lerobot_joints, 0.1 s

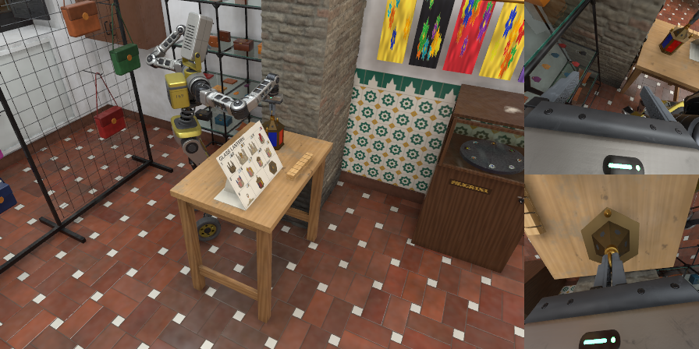R joints 87 67 -72 102 -88 106 168, 422 -350 220, 0 0 -100, -73 68 0, 5. L joints 95 133 -41 132 -35 81 -22, 205 335 406, 66 -41 -63, -58 -81 -9, 110. Torso joints 434. Base. Camera -317 -2187 1223, 28 76 -59, 94 -35 -1
{"right_j1.pos": 87.5, "right_j2.pos": 67.5, "right_j3.pos": -71.5, "right_j4.pos": 101.6, "right_j5.pos": -87.6, "right_j6.pos": 105.9, "right_j7.pos": 167.5, "right_grip.pos": 4, "left_j1.pos": 95.4, "left_j2.pos": 133.3, "left_j3.pos": -40.6, "left_j4.pos": 132.1, "left_j5.pos": -35.1, "left_j6.pos": 80.8, "left_j7.pos": -21.8, "left_grip.pos": 100, "t1.pos": 434.4, "forward.pos": 0.0, "left.pos": 0.0, "turn_left.pos": 0.0}

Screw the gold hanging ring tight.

{"right_j1.pos": 87.7, "right_j2.pos": 67.4, "right_j3.pos": -71.4, "right_j4.pos": 101.5, "right_j5.pos": -87.5, "right_j6.pos": 106.2, "right_j7.pos": 167.5, "right_grip.pos": 41, "left_j1.pos": 95.4, "left_j2.pos": 133.3, "left_j3.pos": -40.7, "left_j4.pos": 132.1, "left_j5.pos": -35.1, "left_j6.pos": 80.8, "left_j7.pos": -21.8, "left_grip.pos": 100, "t1.pos": 434.6, "forward.pos": 0.0, "left.pos": 0.0, "turn_left.pos": 0.0}
